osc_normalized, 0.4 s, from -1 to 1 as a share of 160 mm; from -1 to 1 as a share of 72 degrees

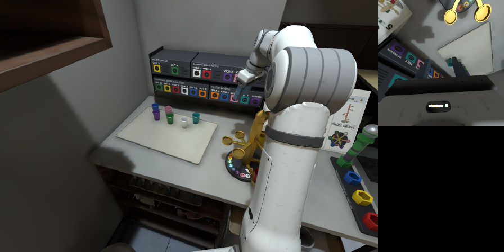R 630 -151 264, 21 13 -97, -55 84 -1, 54. Base. Head -6 39. Camera 9 141 621, 77 -8 -63, -11 -99 0

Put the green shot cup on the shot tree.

[0.266, 0.605, -0.141, -0.016, 0.035, -0.035, 0.01, 0.000, 0.000, 0.000, 0.000, 0.000]
